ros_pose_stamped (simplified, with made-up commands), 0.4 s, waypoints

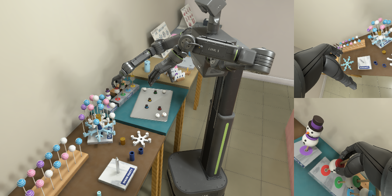R 612 -281 125, 0 0 -100, 87 -50 0, 24, tips 13 21 104, 20 57 105, 5 58 105, -8 36 47, -18 35 43. L 427 376 532, 0 0 -100, -100 0 0, 81, tips 13 10 103, 18 -89 104, 3 -90 105, -11 -90 102, -24 -88 86. Base. Camera 638 1276 1058, -13 -82 -56, -99 16 0
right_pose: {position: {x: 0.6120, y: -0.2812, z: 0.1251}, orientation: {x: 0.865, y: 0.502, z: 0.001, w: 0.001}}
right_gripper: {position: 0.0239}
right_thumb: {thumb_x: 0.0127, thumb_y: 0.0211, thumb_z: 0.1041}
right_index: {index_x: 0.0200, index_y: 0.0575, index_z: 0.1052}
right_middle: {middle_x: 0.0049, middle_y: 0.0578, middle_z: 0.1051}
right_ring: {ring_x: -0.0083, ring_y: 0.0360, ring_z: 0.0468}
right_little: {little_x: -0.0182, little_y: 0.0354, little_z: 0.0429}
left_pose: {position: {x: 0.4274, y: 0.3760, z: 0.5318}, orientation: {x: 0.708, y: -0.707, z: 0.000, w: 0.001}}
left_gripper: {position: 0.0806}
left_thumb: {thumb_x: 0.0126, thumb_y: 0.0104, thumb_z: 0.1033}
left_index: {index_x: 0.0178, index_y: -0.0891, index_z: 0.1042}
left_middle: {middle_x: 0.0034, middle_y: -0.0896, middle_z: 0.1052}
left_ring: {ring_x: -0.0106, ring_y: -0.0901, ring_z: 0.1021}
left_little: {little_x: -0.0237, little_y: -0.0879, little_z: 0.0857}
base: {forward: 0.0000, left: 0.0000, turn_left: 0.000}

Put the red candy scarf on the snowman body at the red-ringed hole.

right_pose: {position: {x: 0.6120, y: -0.2812, z: 0.1254}, orientation: {x: 0.865, y: 0.502, z: 0.001, w: 0.001}}
right_gripper: {position: 0.0311}
right_thumb: {thumb_x: 0.0126, thumb_y: 0.0170, thumb_z: 0.1042}
right_index: {index_x: 0.0203, index_y: 0.0618, index_z: 0.1054}
right_middle: {middle_x: 0.0049, middle_y: 0.0620, middle_z: 0.1052}
right_ring: {ring_x: -0.0084, ring_y: 0.0358, ring_z: 0.0469}
right_little: {little_x: -0.0179, little_y: 0.0354, little_z: 0.0431}
left_pose: {position: {x: 0.4275, y: 0.3759, z: 0.5318}, orientation: {x: 0.708, y: -0.707, z: 0.000, w: 0.000}}
